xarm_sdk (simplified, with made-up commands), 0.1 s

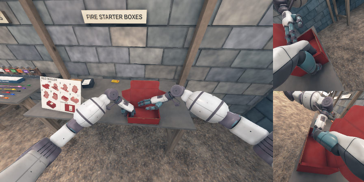R 692 -83 870, -7 12 -99, 21 97 10, 50, tips 80 112 85, 37 177 120, 6 189 126. L 661 120 810, -1 0 -100, -5 100 0, 4, tips 22 -48 151, 30 -71 153, 6 -72 152. Base. Camera 201 8 1455, 78 7 -62, 10 -100 0
right.set_servo_cartesian([691.9, -82.8, 869.8, 174.1, -5.5, 168.6])
right.set_gripper_position(359)
right.move_thumb(80.2, 112.5, 85.1)
right.move_index(37.3, 177.1, 119.6)
right.move_middle(6.1, 189.2, 126.1)
left.set_servo_cartesian([661.5, 119.8, 810.3, 179.7, -0.4, -177.2])
left.set_gripper_position(26)
left.move_thumb(21.9, -47.5, 151.2)
left.move_index(30.4, -71.2, 152.8)
left.move_middle(5.9, -71.9, 152.3)
base.move(0.0, 0.0, 0.0)

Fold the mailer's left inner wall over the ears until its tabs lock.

right.set_servo_cartesian([726.3, -67.3, 868.8, 173.0, -3.2, 170.2])
right.set_gripper_position(360)
right.move_thumb(79.4, 112.3, 85.1)
right.move_index(37.4, 177.1, 119.6)
right.move_middle(6.1, 188.6, 126.7)
left.set_servo_cartesian([690.2, 124.5, 806.3, 179.9, -0.2, -177.0])
left.set_gripper_position(0)
left.move_thumb(24.3, -66.6, 144.2)
left.move_index(29.6, -57.6, 147.6)
left.move_middle(6.4, -62.1, 147.5)
base.move(-0.1, 0.1, 0.0)
